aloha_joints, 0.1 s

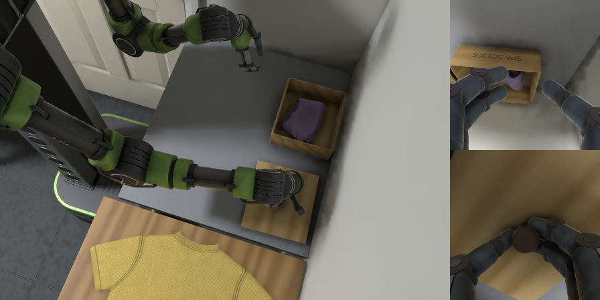R joints -6 32 67 27 -68 136, 703 -108 31, 0 0 -100, -68 -73 0, 9, tips 0 -16 145, 12 12 146, -12 8 146. L joints -10 4 129 -46 -106 -95, 524 232 176, 47 0 -88, 1 100 0, 36, tips 0 27 145, 12 -26 147, -12 -26 146. Torso joints 598. Base. Camera 644 -493 1225, -11 37 -92, 95 30 1
[-0.175, 0.071, 2.252, -0.809, -1.850, -1.657, 0.28, 0.000, 0.027, 0.145, 0.012, -0.026, 0.147, -0.012, -0.026, 0.146, -0.105, 0.559, 1.162, 0.472, -1.192, 2.373, 0.07, 0.000, -0.016, 0.145, 0.012, 0.012, 0.146, -0.012, 0.008, 0.146, 0.598, 0.000, 0.000, 0.000]

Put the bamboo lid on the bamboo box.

[-0.175, 0.070, 2.253, -0.809, -1.850, -1.657, 0.29, 0.000, 0.027, 0.145, 0.012, -0.026, 0.147, -0.012, -0.025, 0.146, -0.108, 0.567, 1.248, 0.457, -1.273, 2.419, 0.00, 0.000, -0.007, 0.142, 0.012, 0.005, 0.144, -0.012, 0.000, 0.143, 0.598, 0.000, 0.000, 0.000]
